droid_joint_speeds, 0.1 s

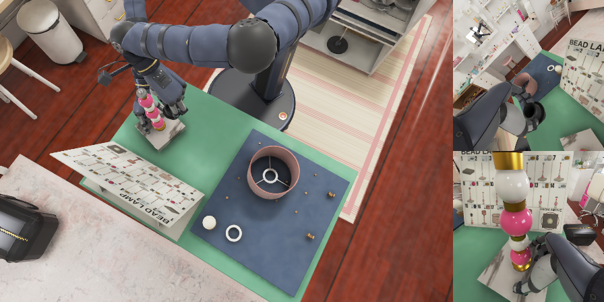R joints 55 22 -95 73 39 -16 77, 552 41 43, -13 57 -81, 97 23 0, 58, tips 16 -3 124, 15 97 125, 6 43 75, -10 41 66, -22 39 59. L joints 114 18 -122 91 105 -104 166, 508 170 331, 0 0 -100, 24 -97 0, 31, tips 15 -22 124, 24 -68 125, 6 -68 125, -10 -43 56, -22 -41 51. Torso joints 743. Base. Camera 602 554 1081, -18 -24 -95, -80 60 0

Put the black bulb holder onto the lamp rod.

[-0.02, -0.03, -0.01, -0.06, 0.00, 0.03, -0.01, 0.37, 0.000, 0.000, 0.000, 0.000, 0.000, 0.000, 0.000, 0.000, 0.000, 0.000, 0.000, 0.000, 0.000, 0.000, 0.000, 0.05, -0.72, 0.07, -0.82, 0.53, -0.24, 0.05, 0.83, 0.000, 0.000, 0.000, 0.000, 0.000, 0.000, 0.000, 0.000, 0.000, 0.000, 0.000, 0.000, 0.000, 0.000, 0.000, 0.016, 0.000, 0.000, 0.00]
